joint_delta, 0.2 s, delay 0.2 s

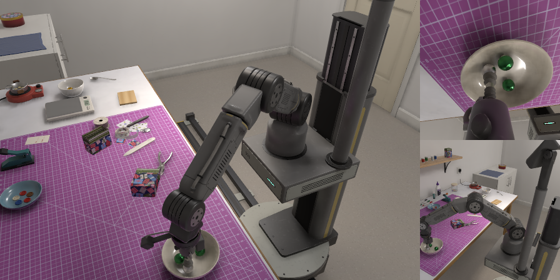R joints -35 49 -4 74 4 57 30, 557 310 33, 0 0 -100, 0 -100 0, 0. Torso joints 376. Base. Camera 705 800 792, -32 -74 -59, -91 40 -1

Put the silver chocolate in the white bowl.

R500506500503500491500500 B500500500
